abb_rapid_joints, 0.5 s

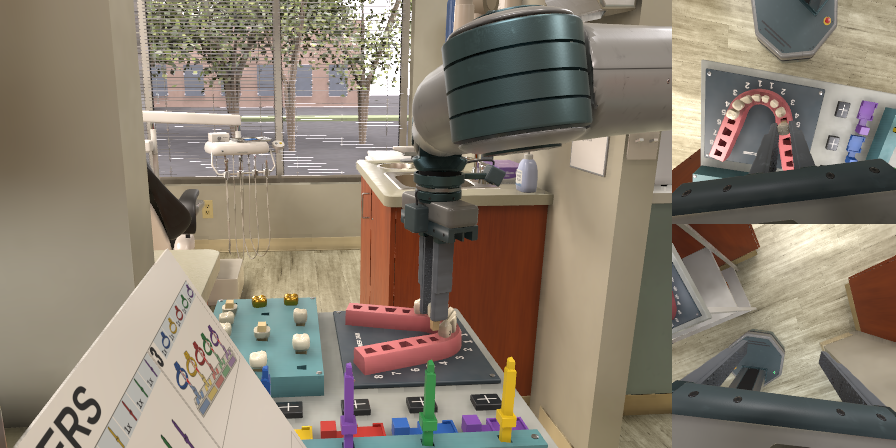R joints 99 48 -83 125 -77 98 -101, 476 -213 228, 0 0 -100, 0 -100 0, 128. L joints 90 60 -103 130 82 -80 -61, 456 291 53, 0 -1 -100, -75 67 0, 19. Torso joints 756. Base. Camera 246 1055 374, 42 -87 -24, -90 -44 0
T_ROB_R: MoveAbsJ [99.2,47.6,-82.8,125.4,-76.8,97.7,-100.9], vmax, fine, tool0;
T_ROB_R: g_MoveTo 128.0;
T_ROB_L: MoveAbsJ [90.1,59.8,-102.7,129.8,81.9,-80.0,-61.0], vmax, fine, tool0;
T_ROB_L: g_MoveTo 18.9;
Set_torso [755.9];
Set_base [0.0,0.0,0.0];

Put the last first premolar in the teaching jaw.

T_ROB_L: MoveAbsJ [88.7,59.6,-103.3,129.4,80.3,-79.0,-61.9], vmax, fine, tool0;
T_ROB_L: g_MoveTo 12.4;
